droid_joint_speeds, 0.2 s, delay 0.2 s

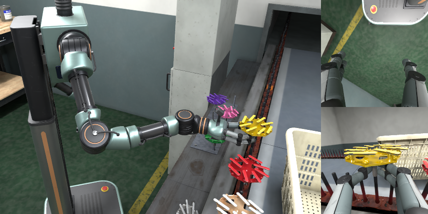R joints -1 51 98 146 39 -6, 610 -608 1126, 84 -54 0, -54 -84 0, 8, tips 0 -13 145, 12 12 147, -12 12 146. L joints -46 8 94 1 -42 4, 99 302 619, 10 7 -99, -99 3 -10, 126, tips 0 75 146, 12 -74 147, -12 -74 147. Torso joints 778. Base. Camera 68 -1285 1714, 26 82 -52, 96 -29 3

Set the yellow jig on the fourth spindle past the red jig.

[0.03, -0.04, -0.05, -0.03, -0.04, -0.01, 1.00, 0.000, 0.000, 0.000, 0.000, 0.000, 0.000, 0.000, 0.000, 0.000, 0.00, 0.00, 0.00, 0.00, 0.00, 0.00, 0.00, 0.000, 0.000, 0.000, 0.000, 0.000, 0.000, 0.000, 0.000, 0.000, 0.000, 0.000, 0.000, 0.00]
